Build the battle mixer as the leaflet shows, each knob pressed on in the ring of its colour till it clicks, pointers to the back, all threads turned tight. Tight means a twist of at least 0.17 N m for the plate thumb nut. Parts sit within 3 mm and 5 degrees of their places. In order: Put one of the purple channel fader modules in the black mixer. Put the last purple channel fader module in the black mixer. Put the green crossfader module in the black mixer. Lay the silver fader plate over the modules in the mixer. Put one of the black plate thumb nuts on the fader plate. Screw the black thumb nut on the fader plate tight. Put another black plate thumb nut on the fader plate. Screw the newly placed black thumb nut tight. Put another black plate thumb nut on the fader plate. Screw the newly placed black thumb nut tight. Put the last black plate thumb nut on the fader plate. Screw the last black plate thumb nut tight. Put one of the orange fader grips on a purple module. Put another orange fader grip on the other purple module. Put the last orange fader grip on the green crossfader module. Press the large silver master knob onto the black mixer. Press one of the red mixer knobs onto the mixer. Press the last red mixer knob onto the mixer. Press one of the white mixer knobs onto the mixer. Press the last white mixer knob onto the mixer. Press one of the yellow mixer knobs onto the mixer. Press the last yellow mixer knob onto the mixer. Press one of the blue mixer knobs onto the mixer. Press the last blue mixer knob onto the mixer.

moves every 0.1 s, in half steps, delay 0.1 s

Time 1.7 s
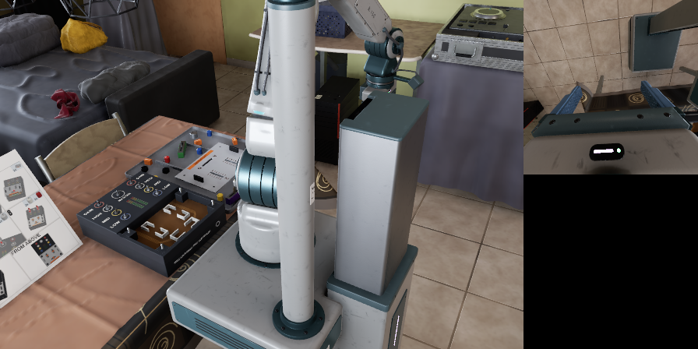C534 R561650513500600500447500415110e512535466

hold
B500500498
B500500493
B500500486
B500500478
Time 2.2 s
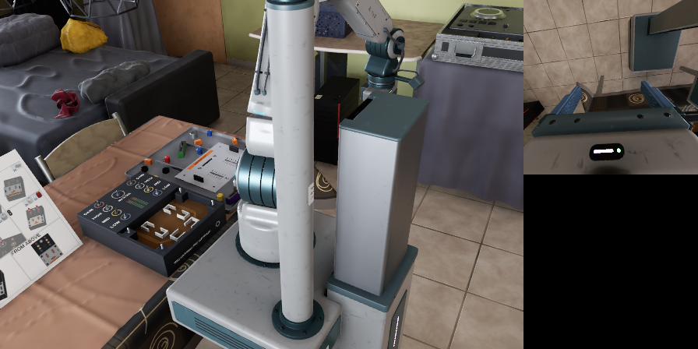C534 R562650513500600500446500416110e512535466

B500500472
R502500499 B500500465
B500500460
B500500454
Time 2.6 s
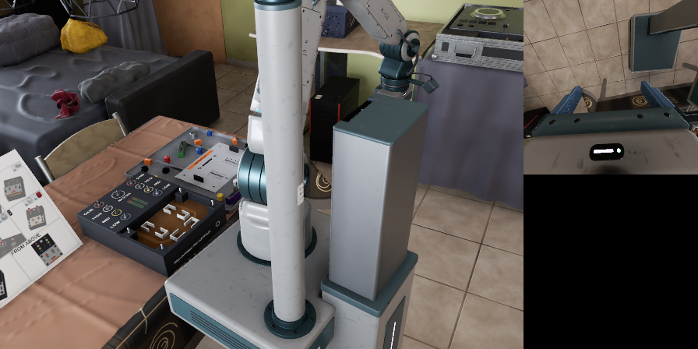C534 R570650507500600500438500421110e515535465

B500500448
B500500443
B500500438
B500500434
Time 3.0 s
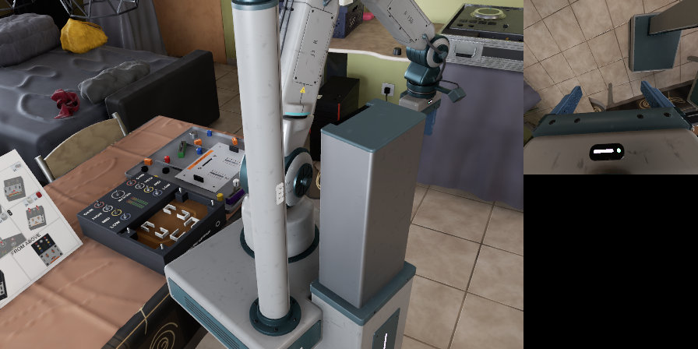C534 R583650496500600500426500432110e522535464

B500500429
B500500426
B500500423
B500500420
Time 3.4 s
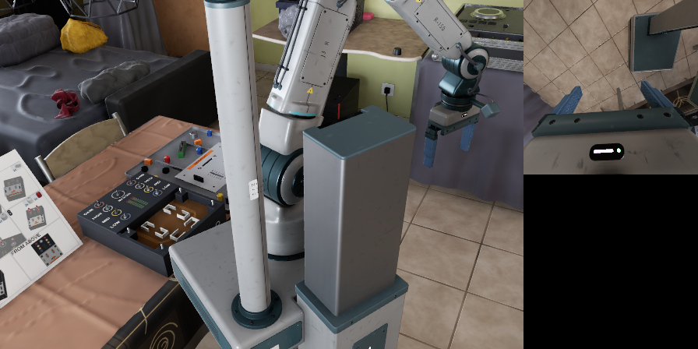C534 R597650478500600500414500450110e530535460

R501500497 B500500417
B500500416
B500500415
B500500415
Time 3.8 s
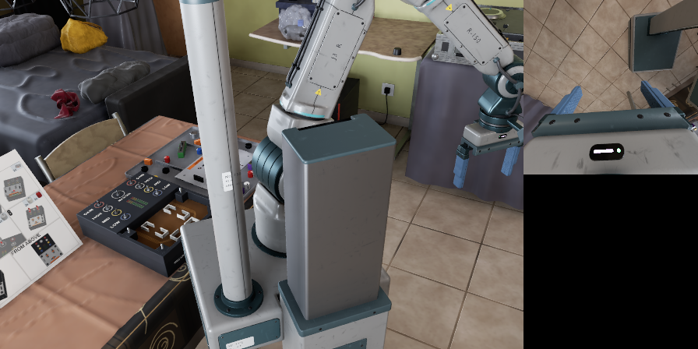C534 R608650454500600500404500473110e538535453

B500500415
B500500416
B500500417
B500500419
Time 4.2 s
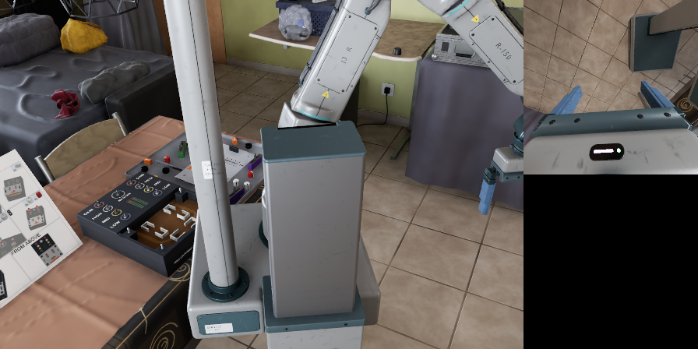C534 R612650424500600500400500501110e546535442

B500500421
B500500424
B500500428
B500500433
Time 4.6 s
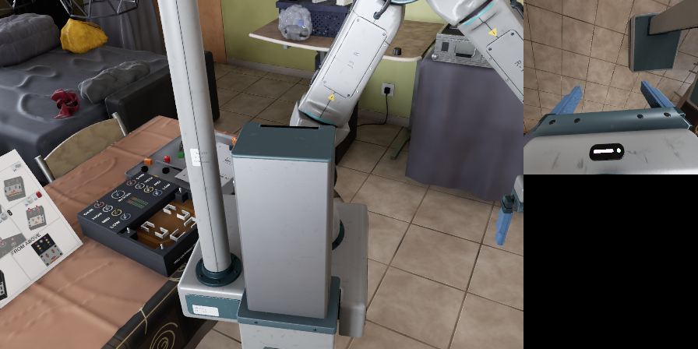C534 R610650403500600500402500521110e549535435

R501500502 B500500437
B500500441
B500500447
B500500453
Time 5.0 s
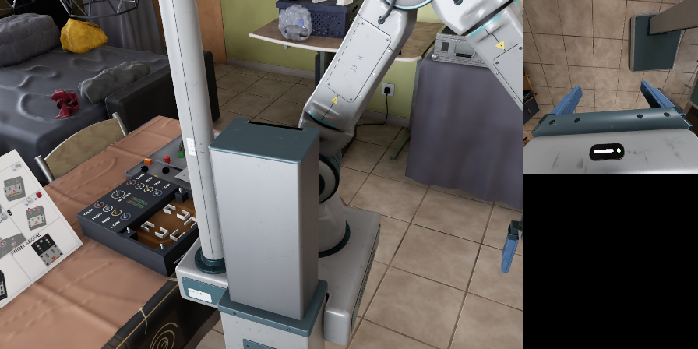C534 R604650384500600500408500539110e550535427

B500500459
B500500465
B500500471
R501498502 B500500478
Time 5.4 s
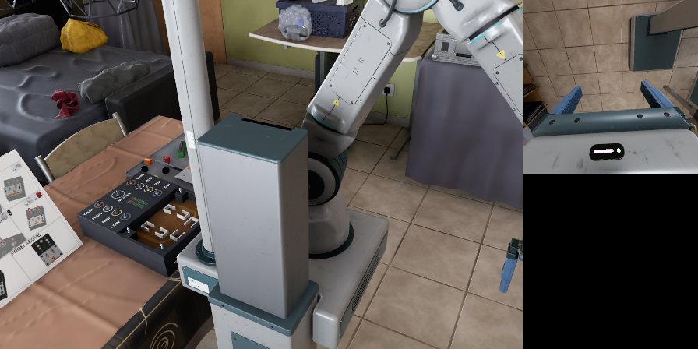C534 R599650373500600500413500550110e550535421

B500500484
R501500502 B500500491
B502500497
B509500501
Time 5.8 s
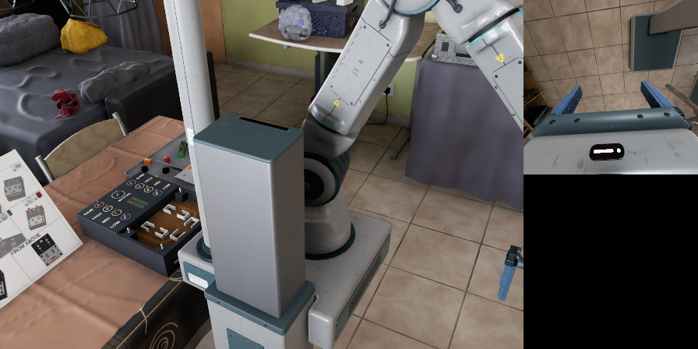C534 R597650369500600500416500554110e550535419

B520500501
B533500501
B544500501
B552500501
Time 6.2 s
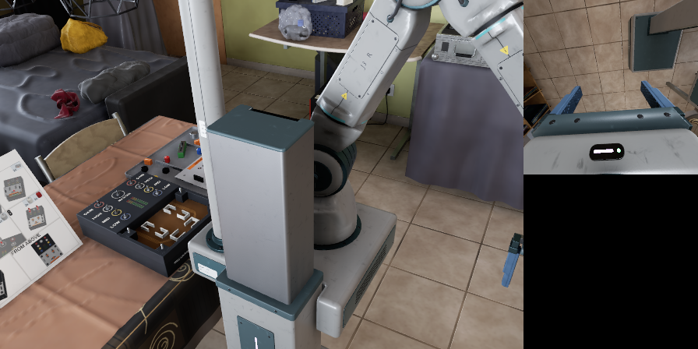C534 R603650378500600500416500554110e554535426

B558500500
B563500500
B565500500
B563500500
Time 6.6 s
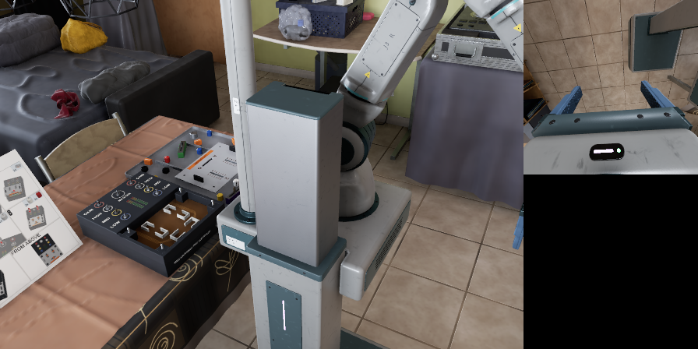C534 R617650400500600500416500554110e568535447

B560500500
B554500500
B547500500
B537500500
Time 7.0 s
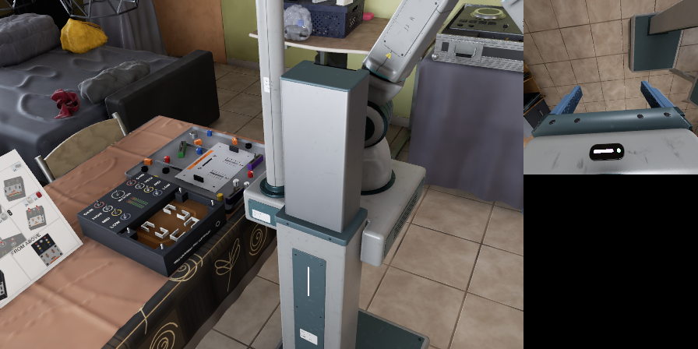C534 R632650424500600500416500554110e585535473

B526500500
B513500500
B504500503
B500500509
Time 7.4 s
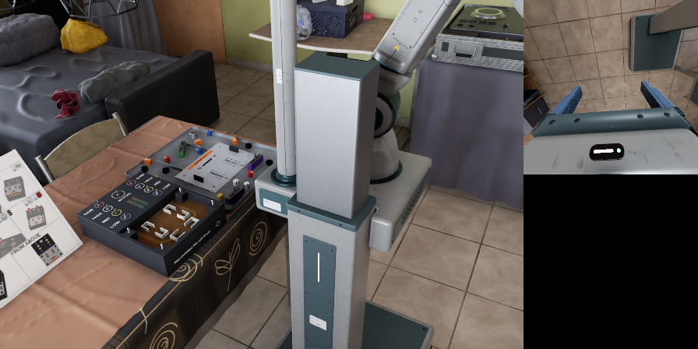C534 R636650430500600500415500553110e589535479

B499500520
B499500531
R501500502 B500500541
B500500548
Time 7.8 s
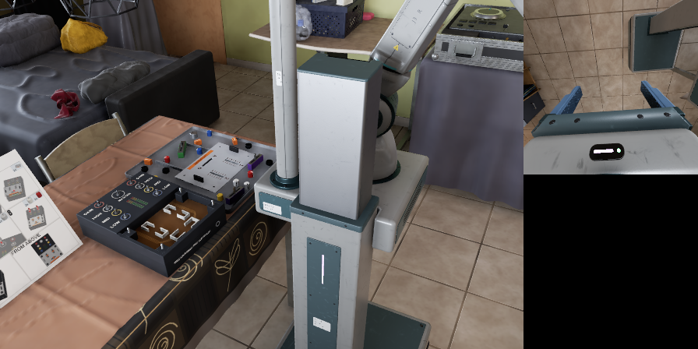C534 R640650437500600500411500546110e589535483

B500500556
B500500563
B500500569
B500500574
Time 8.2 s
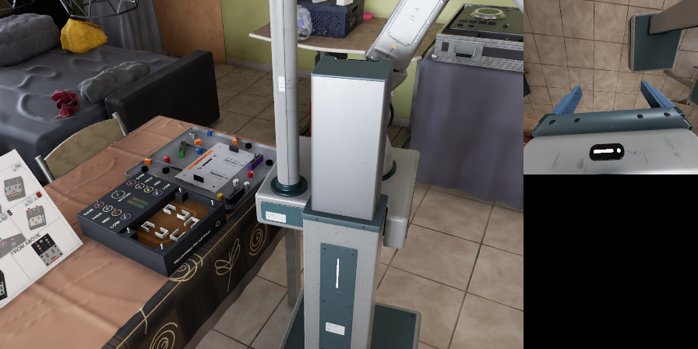C534 R647650455500600500404500529110e588535491

B500500577
B500500580
R499500503 B500500581
B500500581
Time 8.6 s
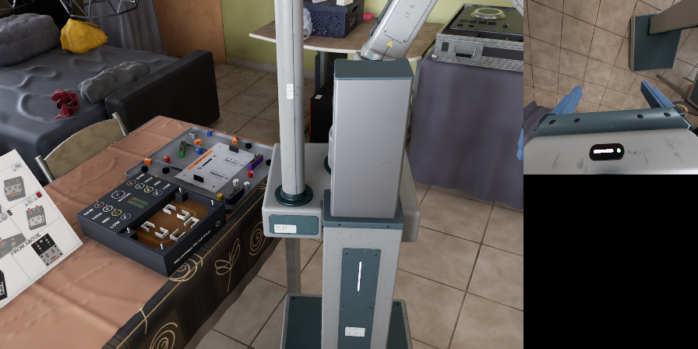C534 R651650477500600500400500509110e586535498

B500500579
B500500575
B500500571
B500500565
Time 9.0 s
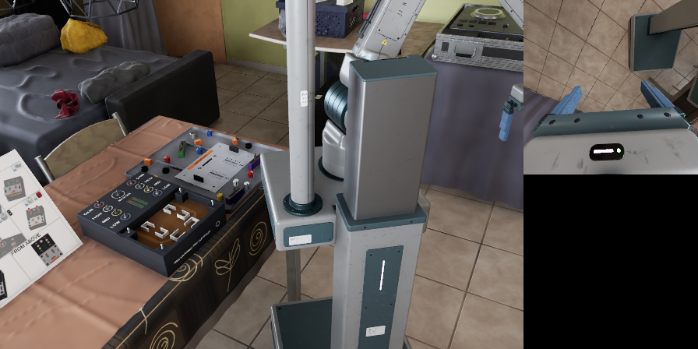C534 R649650504500600500402500483110e580535509

B500500559
R501500497 B500500551
B500500542
B500500532
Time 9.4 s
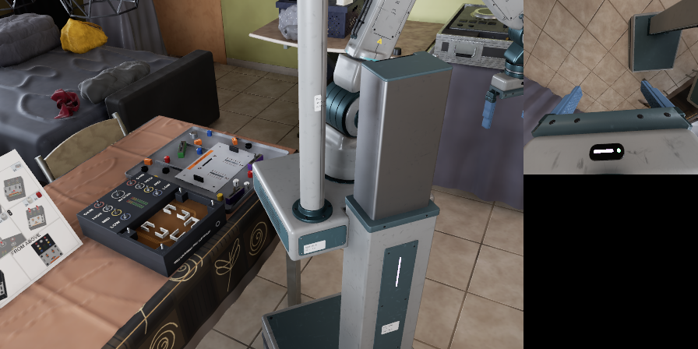C534 R644650520500600500406500467110e576535514

B500500523
B500500513
hold
hold
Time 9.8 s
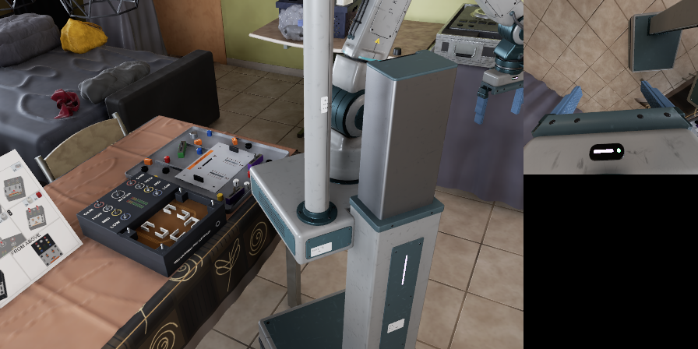C534 R642650525500600500407500463110e575535515

R498488501500500500460 B500500500
R492478506500496500460
R473484519500488500460
R450498534500480500460
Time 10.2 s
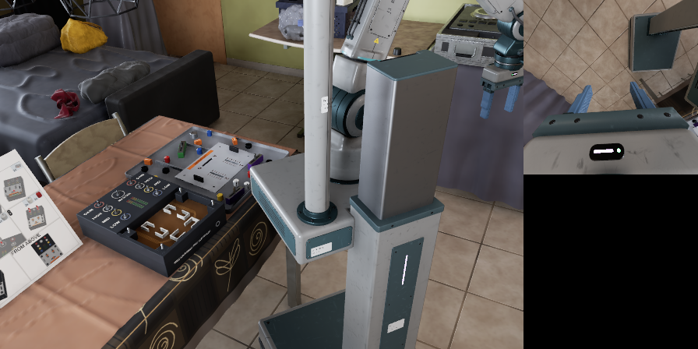C534 R641647526500600500408500461068e573534515

R428512550500470500474
R414522561500462500500
R406528565500458500500
R405530567500458500500
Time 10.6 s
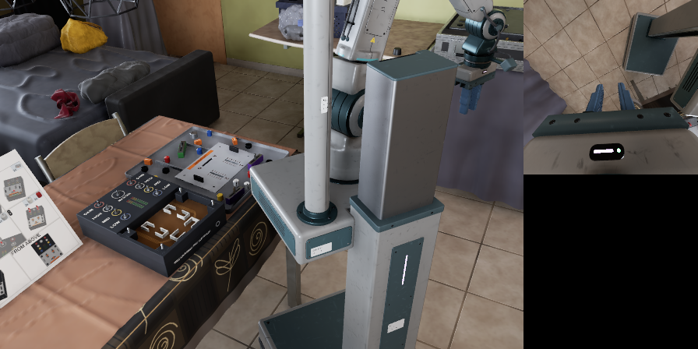C534 R625650537500600500420500439027e565532514

R403530566500460500500
R403528566501460502500
R405528567501458502500
R405528567500458500500
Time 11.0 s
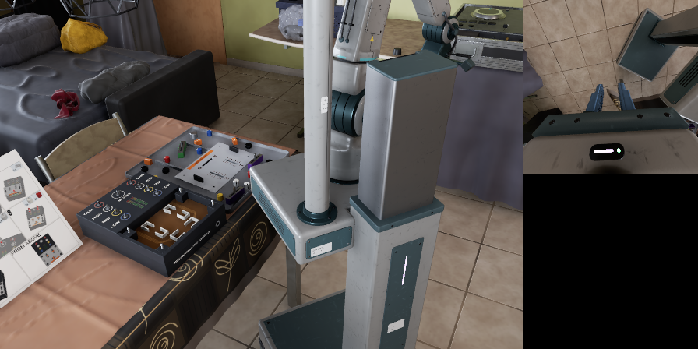C534 R604656552500600500443500418027e559531515

R405528567500458500500
R404528565501460502500
R404528565501460502500
R403530562501458502500
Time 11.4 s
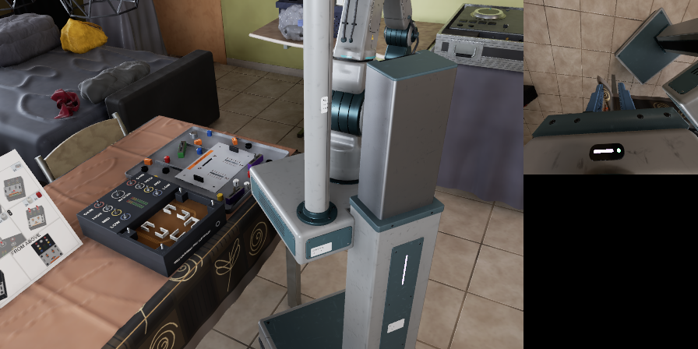C534 R583663566500600499472499404027e556532522

R396530552500458500500
R392530538500458500500
R387528523501458502500
R386528510503458501500
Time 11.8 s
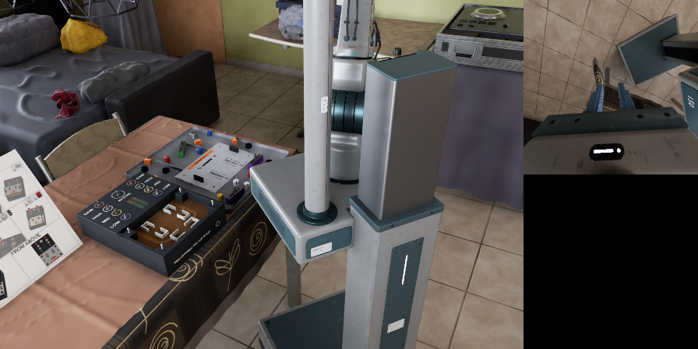C534 R556670577500600499508499400027e550535534

R384528500503458501500
R382528496500458500500
R384530496500458500500
R385530497501458502500
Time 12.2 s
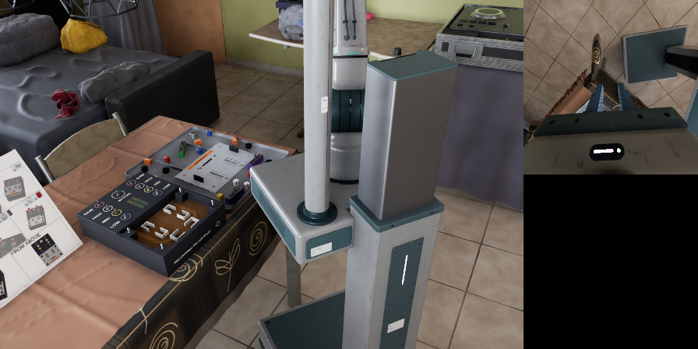C534 R534676577501600500535500406027e543537539

R384528496501460502500
R384528496500460500500
R384528496500458500500
R386528497499460503500
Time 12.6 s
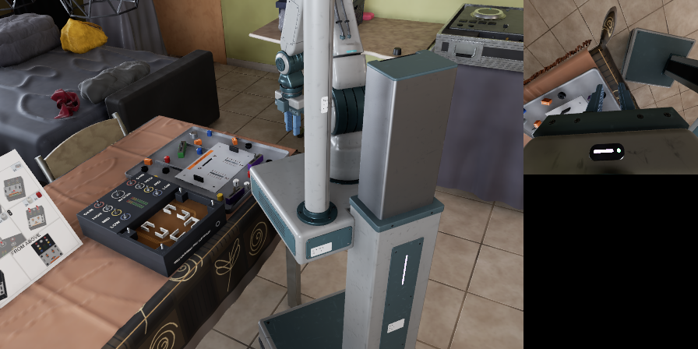C534 R508682576501600500563500422027e529541546

R397524496499464503500
R413520498500468500500
R437514498502478499500
R462510499501486502500
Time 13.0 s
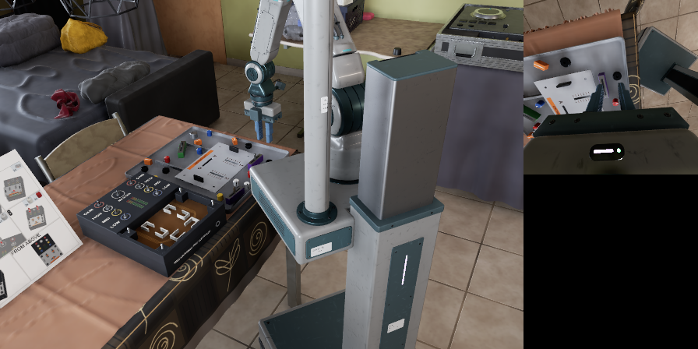C534 R487687575500600500581499441027e516548551

R485504500
R496500502
hold
hold
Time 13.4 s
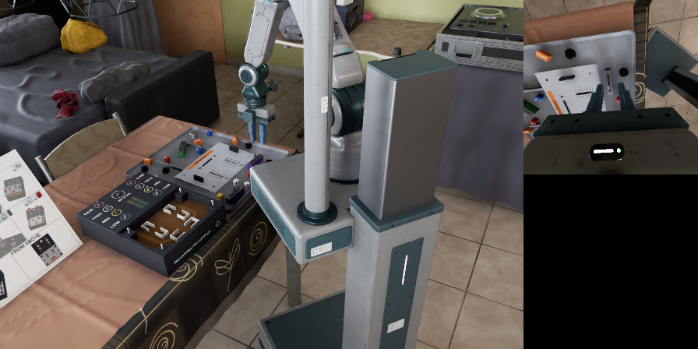C534 R484688575500600500583500444027e514549552

hold
R493500494
R484500490500498500500
R481500487
R482500489
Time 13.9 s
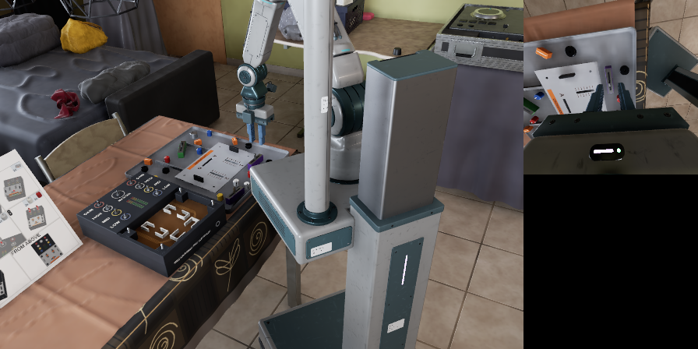C534 R482688574500600500583500445027e513549552

R488500492
R497500497500498500500
hold
hold
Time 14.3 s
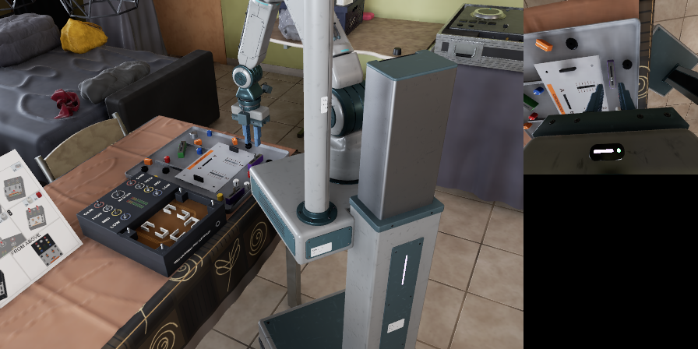C534 R480688573500600500584500446027e511549551

hold
R500512500
R503526501
R503540501
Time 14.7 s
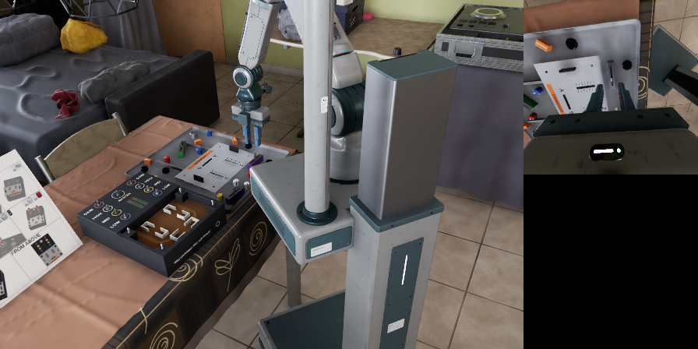C534 R480689573500600500584500446027e510550551

R503548501
R500550500502500499500
R500548500
R500540500
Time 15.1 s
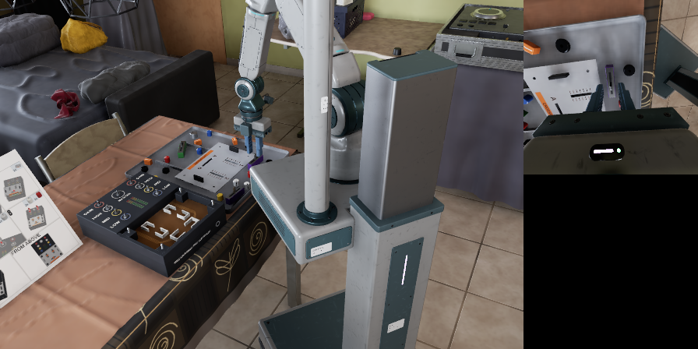C534 R480699573500600500584500446027e504557556

R500530500
R500516500500500500500
R500504500
hold
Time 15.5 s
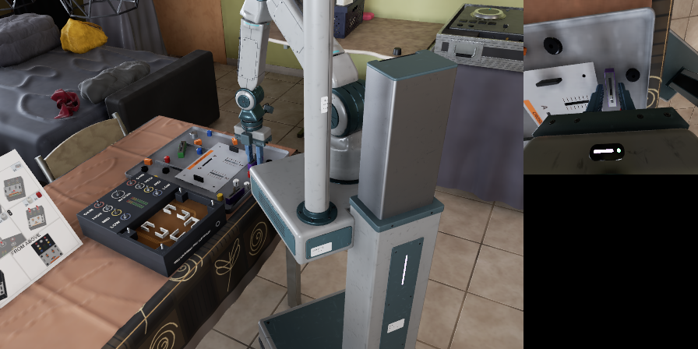C534 R480706573500600500584500446027e499562558

hold
R500500500500500500473
hold
hold
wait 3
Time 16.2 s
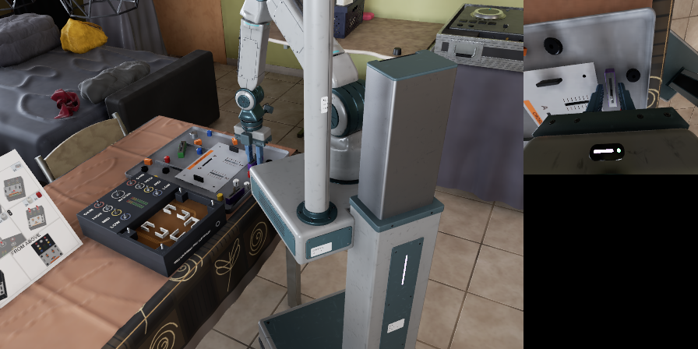C534 R480706573500600500584500446026e499562558

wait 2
R500498500
R500486500
R498470496500498500500
R490454483500490500500e515464471
